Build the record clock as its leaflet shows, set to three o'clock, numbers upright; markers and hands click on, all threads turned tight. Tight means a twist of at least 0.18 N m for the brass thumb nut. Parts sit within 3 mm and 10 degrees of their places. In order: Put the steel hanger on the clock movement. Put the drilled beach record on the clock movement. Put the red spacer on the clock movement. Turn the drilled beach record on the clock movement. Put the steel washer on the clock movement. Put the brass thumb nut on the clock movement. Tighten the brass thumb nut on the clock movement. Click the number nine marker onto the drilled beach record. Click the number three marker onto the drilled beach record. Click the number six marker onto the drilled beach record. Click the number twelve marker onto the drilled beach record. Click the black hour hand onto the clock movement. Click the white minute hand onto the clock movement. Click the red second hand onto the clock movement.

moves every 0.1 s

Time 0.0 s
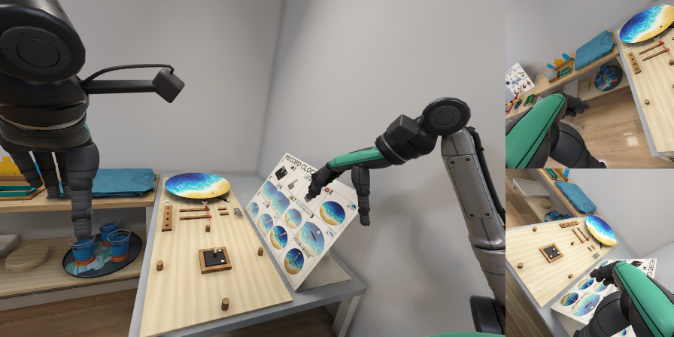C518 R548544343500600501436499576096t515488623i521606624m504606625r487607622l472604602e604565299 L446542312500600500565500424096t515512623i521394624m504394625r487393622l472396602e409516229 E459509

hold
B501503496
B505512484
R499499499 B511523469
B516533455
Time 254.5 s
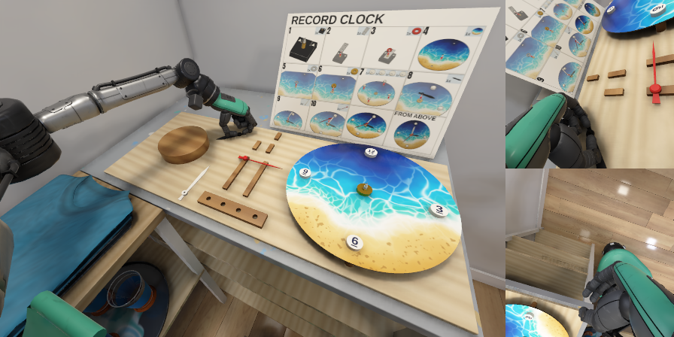C545 R600564248439541568528591470014t515532625i521562626m504562626r488561622l472564609e595548146 L481592376500600500402500481004t517467607i518439608m506457574r490459566l478461560e409536307 E523532

Lt500503500
Li501505500
Li501505500
Li500505500
Lt500499500i500500499
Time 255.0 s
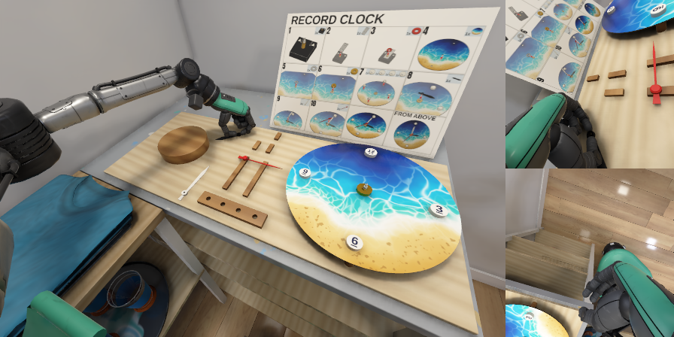C545 R600564248439541568528591470014t515532625i521562626m504562626r488561622l472564609e595548146 L481592376500600500402500481004t517470607i519445608m506457574r490459566l478461560e409535307 E523532

Lt500496498i500501498m500500498r500500499l501499498
Lt501495498i501502498m500500497r500500497
Li501504499m500500497l501500497
Lm500500497r500500497l500500497
Lt500498498m500500497r500500497
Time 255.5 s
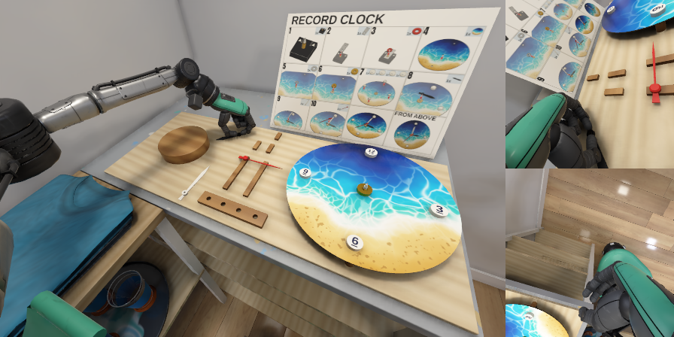C545 R600564248439541568528591470014t515532625i521562626m504562626r488561622l472564609e595548146 L480592376500600500402500481002t518467607i519444608m506457570r491460562l479461556e409535307 E523532

Lm500500497l500500498
Li500504498m500500497r499500497l500499498
hold
L501495500m500500497r500499498l500499498
L500485500
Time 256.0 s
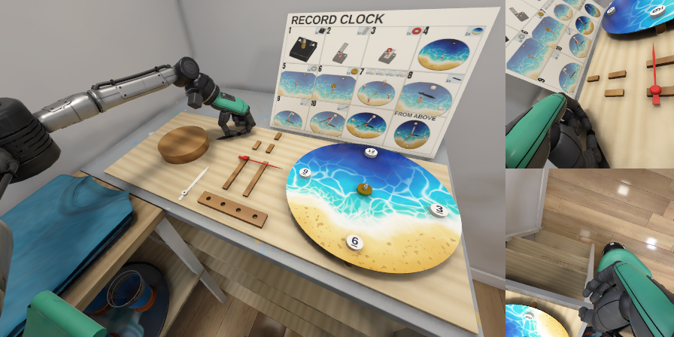C545 R600564248439541568528591470014t515532625i521562626m504562626r488561622l472564609e595548146 L481590376500600500402500481002t518467606i518443608m506457566r490459559l478459553e409535307 E523532

L500473500
L500467499500499500500m500499499r500499499l500499499
L507467493500492500500e494486496
L517471484500481500500e488482491
L525480475499473500500
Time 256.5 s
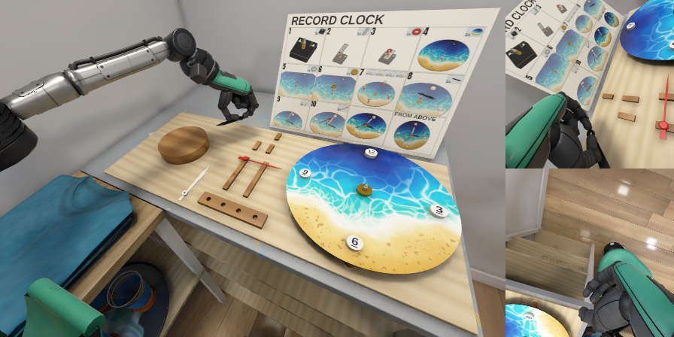C545 R600565248439541568528591470014t515532625i521562626m504562626r488561622l472564609e595548146 L484576373500600500406500467003t518467606i518443608m506456564r490458558l478458552e406529304 E523532

L529491470499468500500
L532499469499466500500
L533499469500465500500
L533499468500465500500
L535499466500462499500
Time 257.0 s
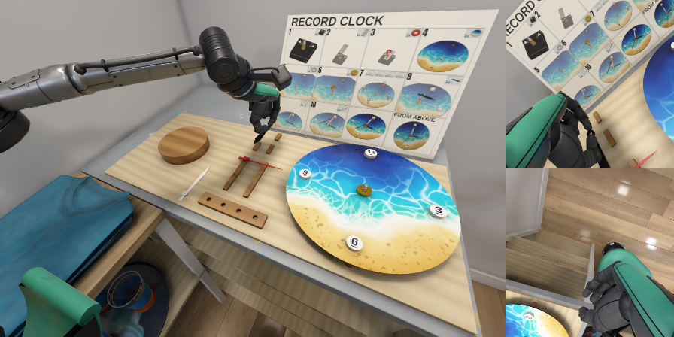C545 R600565248439541568528591470014t515532625i521562626m504562626r488561622l472564609e595548146 L501574356499600500443499418003t518467606i518443608m506456564r490458558l478458552e408523305 E523532

L537499464500459499500
L539499462500457500500t498498499i501505497
L540500461499456501500e575485518
L540500461499456501500e582489511
L540500461499456501500e583486500
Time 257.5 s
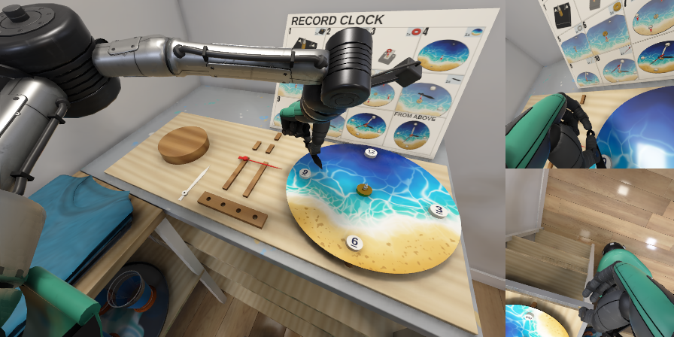C545 R600565248439541568528591470014t515532625i521562626m504562626r488561622l472564609e595548146 L524573334501600500527500404002t517467607i518443608m506456564r490458558l478458552e441516314 E523532

L540500461499457501500e584483488
L539499461499457501500e578482478
L535502464499461500500e568489474
L529507470499467500500e553509480
L521509478499475500500e535522489
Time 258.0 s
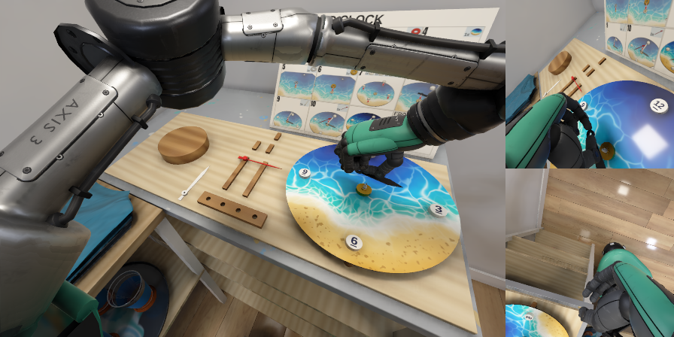C545 R600565248439541568528591470014t515532625i521562626m504562626r488561622l472564609e595548146 L542575316499600500584501445002t517467607i518443608m506456564r490458558l478458552e479511304 E523532

L513514486499484500500e521524495
L507511493500492499500e511512497
L503504497500497499500e503504499
hold
hold
hold
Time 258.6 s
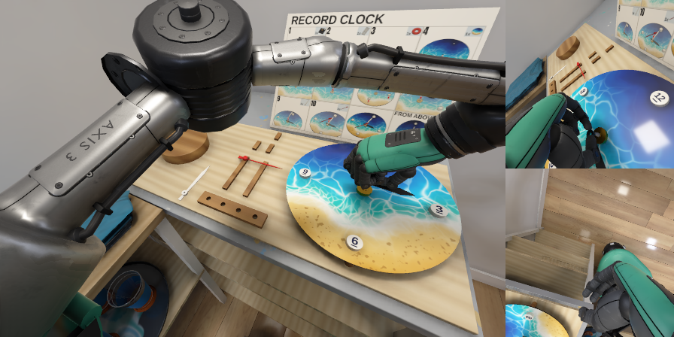C545 R600564248439541568528591470014t515532625i521562626m504562626r488561622l472564609e595548146 L545578312500600500589500455002t517467607i518443608m506456564r490458558l478458552e486518302 E523532

hold
hold
L500500501
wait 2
L500500500
L500502500500499500500
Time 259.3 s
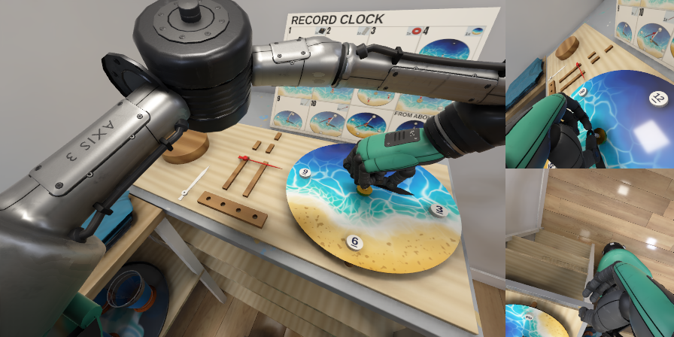C545 R600564248439541568528591470014t515532625i521562626m504562626r488561622l472564609e595548146 L545578313500600500589500455002t517467607i518443608m506456564r490458558l478458552e486518302 E523532

L499504501500498500500
L499505502
L499506501
L500508500
L500508500e501509502
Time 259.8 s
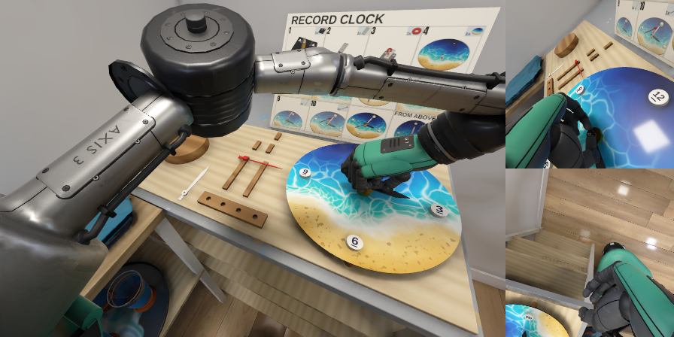C545 R600564248439541568528591470014t515532625i521562626m504562626r488561622l472564609e595548146 L545582313500600500590500456002t517467607i518443608m506456564r490458558l478458552e486520303 E523532

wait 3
Lt500499499i500502499
Lt501500500i500501500
Lt500501500i500499500
Lt500502500i500498500
Lt500503500i500497500
Lt500502500
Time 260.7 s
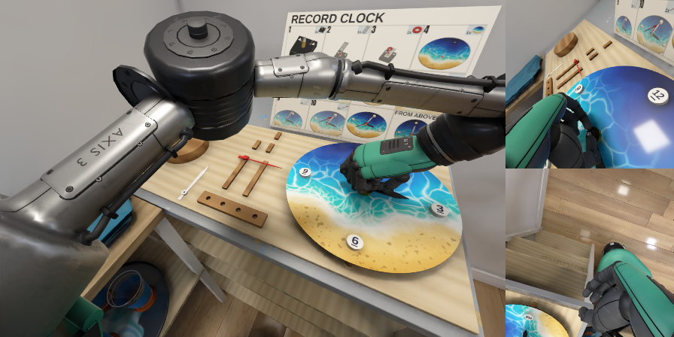C545 R600564247439541568528591470014t515532625i521562626m504562626r488561622l472564609e595548146 L545582313500600500590500456005t517469607i518442608m506456564r490458558l478458552e486521303 E523532

Lt500499500
Li500498500
Lt500499500i499499500
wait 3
L500501499500502500500
L500502498500504500500
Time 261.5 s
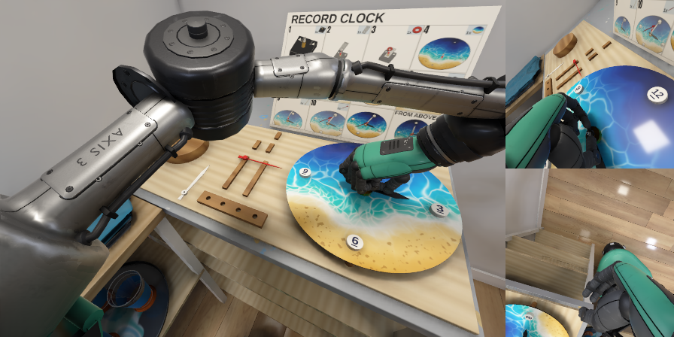C545 R600564247439541568528591470014t515532625i521562626m504562626r488561622l472564609e595548146 L545582313500600500589500454006t517469607i518440608m506456564r490458558l478458552e486521303 E523532

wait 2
L500501499
Li500500501
hold
L500504499
L500507499e500507501
L500509499i500500501e500510502
